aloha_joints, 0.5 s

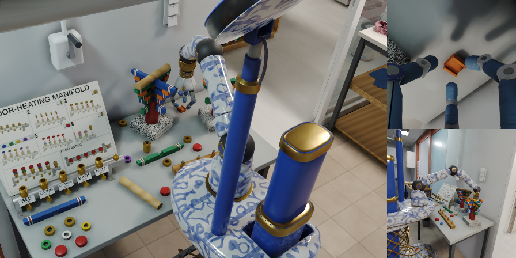R joints 19 56 -7 72 9 53 -38, 589 -223 789, 0 2 -100, 99 16 0, 42, tips 0 -29 147, 25 15 146, -25 15 147. Torso joints 490. Base. Camera -596 801 1964, 56 -52 -64, -62 -78 9
[0.331, 0.974, -0.127, 1.265, 0.149, 0.920, -0.658, 0.29, 0.000, -0.029, 0.147, 0.025, 0.015, 0.146, -0.025, 0.015, 0.147, 0.490, 0.000, 0.000, 0.000]

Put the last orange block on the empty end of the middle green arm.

[0.322, 0.970, -0.158, 1.276, 0.191, 0.908, -0.522, 0.29, 0.000, -0.029, 0.147, 0.024, 0.014, 0.146, -0.025, 0.015, 0.147, 0.490, 0.000, 0.000, 0.000]
